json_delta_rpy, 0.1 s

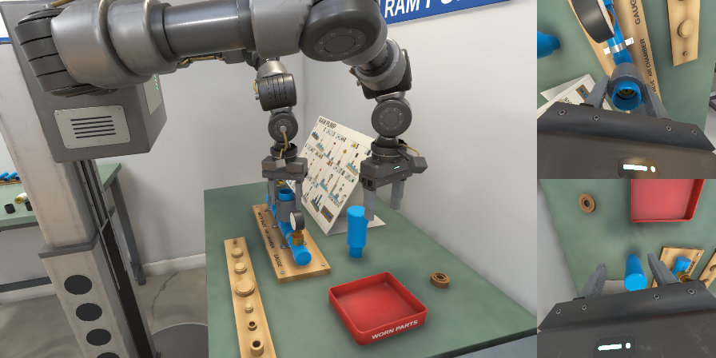R 605 -259 161, 0 0 -100, -96 -29 0, 71. L 430 -84 127, 0 0 -100, -83 55 0, 57. Base. Camera 252 -779 491, 17 91 -38, 97 -21 -6

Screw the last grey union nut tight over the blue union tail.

{"left": {"position": {"x": 0.0, "y": 0.5, "z": -0.1}, "rotation": {"roll": 0.0, "pitch": 0.0, "yaw": -5.7}, "grip": 0.47}}
